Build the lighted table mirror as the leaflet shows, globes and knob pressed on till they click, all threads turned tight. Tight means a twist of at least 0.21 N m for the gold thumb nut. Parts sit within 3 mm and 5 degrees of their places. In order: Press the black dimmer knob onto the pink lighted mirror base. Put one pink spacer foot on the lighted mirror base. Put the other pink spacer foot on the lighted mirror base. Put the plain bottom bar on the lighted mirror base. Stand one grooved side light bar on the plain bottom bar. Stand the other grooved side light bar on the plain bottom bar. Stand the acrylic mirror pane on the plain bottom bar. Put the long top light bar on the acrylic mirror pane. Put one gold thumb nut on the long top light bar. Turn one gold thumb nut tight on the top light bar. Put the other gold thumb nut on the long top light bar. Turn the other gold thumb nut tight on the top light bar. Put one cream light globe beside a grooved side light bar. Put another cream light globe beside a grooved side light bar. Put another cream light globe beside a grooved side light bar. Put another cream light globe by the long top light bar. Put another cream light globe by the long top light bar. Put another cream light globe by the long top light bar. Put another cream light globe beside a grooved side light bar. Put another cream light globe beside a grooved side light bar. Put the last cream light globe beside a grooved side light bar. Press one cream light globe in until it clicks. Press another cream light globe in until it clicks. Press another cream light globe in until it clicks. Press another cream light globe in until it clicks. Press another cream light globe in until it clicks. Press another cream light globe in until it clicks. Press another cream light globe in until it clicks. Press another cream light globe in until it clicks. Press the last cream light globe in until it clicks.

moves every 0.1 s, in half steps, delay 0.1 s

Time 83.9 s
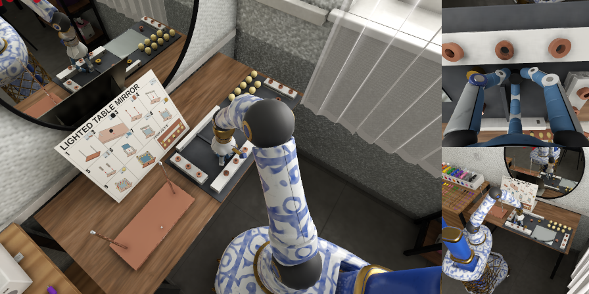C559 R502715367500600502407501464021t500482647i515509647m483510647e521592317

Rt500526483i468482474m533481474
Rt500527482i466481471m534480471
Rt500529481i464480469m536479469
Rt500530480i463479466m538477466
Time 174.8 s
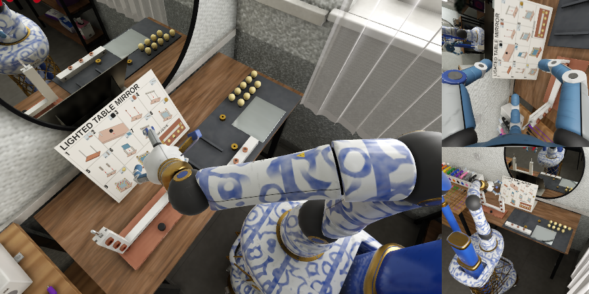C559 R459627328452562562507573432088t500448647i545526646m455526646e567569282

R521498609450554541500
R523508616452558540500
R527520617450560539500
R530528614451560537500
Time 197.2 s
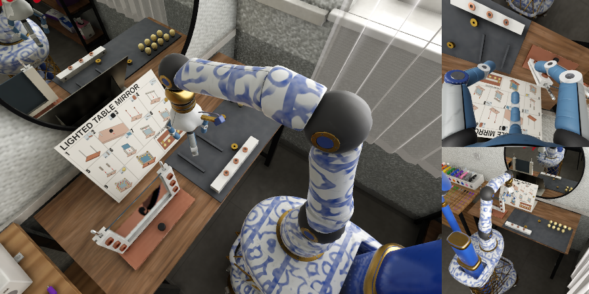C559 R482650349502600499418502443076t500454646i539523646m461523647e544572304

R575538542504586498500
R575544539504588498500
R575552536503588500500
R574566534503586500500
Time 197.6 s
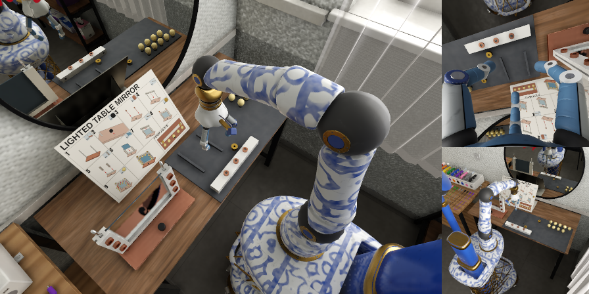C559 R497660357501600500400501502076t500454646i539523646m461523647e548571303

R570580532504584498500
R563598526504574498500
R552614517503560500500
R536614505503538500500
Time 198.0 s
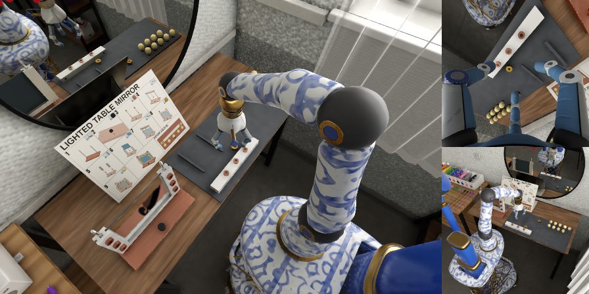C559 R510680363501600501415500553076t500454646i539523646m461523647e547572308

R520602496502518501500
R507574492
R504548493
R501524496
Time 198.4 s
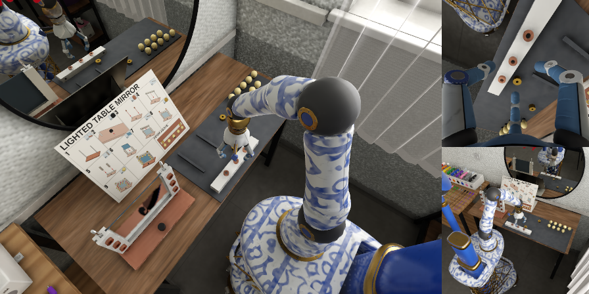C559 R513696362500600501420500560076t500454646i539523646m461523647e543575314

hold
hold
hold
R497518500t500501500
R496540502
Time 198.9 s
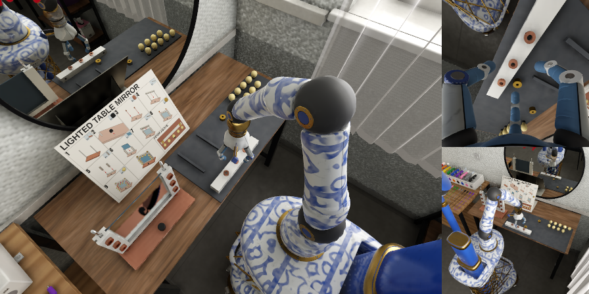C559 R513698362500600501419499559076t500454646i539523646m461523647e542576315

R494556500
R496558502
R497550500
R499538502
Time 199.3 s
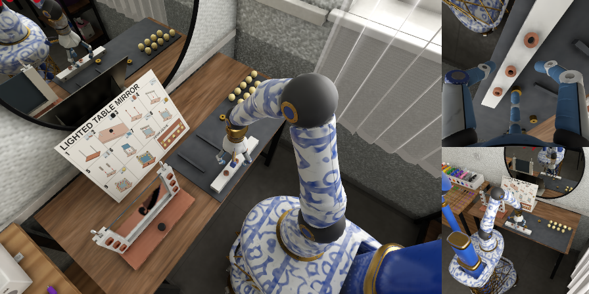C559 R512710362500600501419500559075t500454646i539523646m461523647e535582324

R500520500
hold
hold
Rt500503500i498499500m503499500
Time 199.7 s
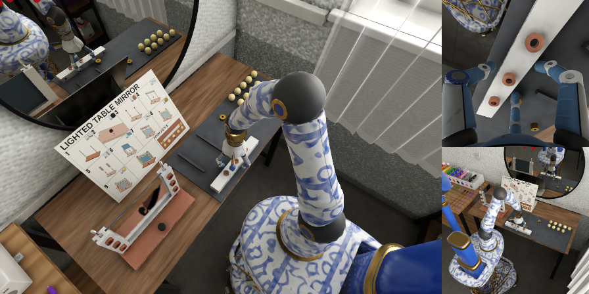C559 R511713362500600501419499559075t500454646i539523646m461523647e534583325

Rt500508500i493496500m507496500
Rt500512500i490494500m511494500
Rt500512500i490494500m511494500
Ri490494500m510494500
